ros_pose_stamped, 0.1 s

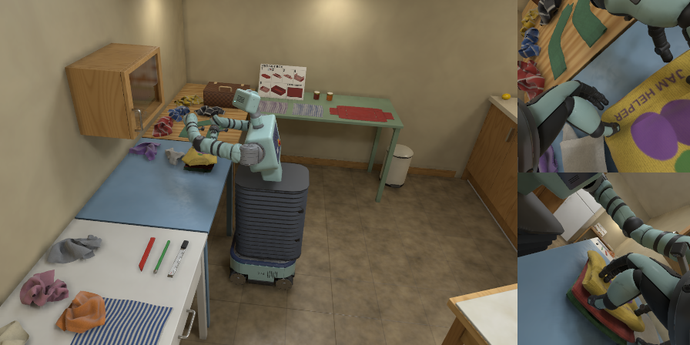R 389 -169 69, 0 47 -88, -1 88 47, 37, tips 12 15 105, 18 64 105, 3 64 106. L 515 -164 66, -7 37 -93, -18 91 37, 37, tips 13 -15 104, 18 -64 105, 4 -64 105. Base. Camera -72 1901 1227, 6 -84 -54, -99 -10 5
right_pose: {position: {x: 0.3892, y: -0.1689, z: 0.0690}, orientation: {x: -0.006, y: 0.971, z: 0.241, w: 0.001}}
right_gripper: {position: 0.0368}
right_thumb: {thumb_x: 0.0124, thumb_y: 0.0145, thumb_z: 0.1046}
right_index: {index_x: 0.0179, index_y: 0.0637, index_z: 0.1051}
right_middle: {middle_x: 0.0033, middle_y: 0.0640, middle_z: 0.1055}
left_pose: {position: {x: 0.5148, y: -0.1637, z: 0.0661}, orientation: {x: 0.098, y: -0.977, z: -0.189, w: 0.019}}
left_gripper: {position: 0.0365}
left_thumb: {thumb_x: 0.0129, thumb_y: -0.0148, thumb_z: 0.1043}
left_index: {index_x: 0.0178, index_y: -0.0640, index_z: 0.1051}
left_middle: {middle_x: 0.0036, middle_y: -0.0638, middle_z: 0.1051}
base: {forward: 0.0000, left: 0.0000, turn_left: 0.000}

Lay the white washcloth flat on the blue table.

right_pose: {position: {x: 0.3889, y: -0.1744, z: 0.0766}, orientation: {x: 0.000, y: 0.973, z: 0.230, w: 0.003}}
right_gripper: {position: 0.0552}
right_thumb: {thumb_x: 0.0124, thumb_y: 0.0043, thumb_z: 0.1046}
right_index: {index_x: 0.0179, index_y: 0.0740, index_z: 0.1051}
right_middle: {middle_x: 0.0033, middle_y: 0.0743, middle_z: 0.1055}
left_pose: {position: {x: 0.5149, y: -0.1704, z: 0.0737}, orientation: {x: 0.102, y: -0.978, z: -0.181, w: 0.019}}
left_gripper: {position: 0.0564}
left_thumb: {thumb_x: 0.0128, thumb_y: -0.0040, thumb_z: 0.1043}
left_index: {index_x: 0.0179, index_y: -0.0748, index_z: 0.1051}
left_middle: {middle_x: 0.0036, middle_y: -0.0746, middle_z: 0.1051}
base: {forward: 0.0000, left: 0.0001, turn_left: 0.000}
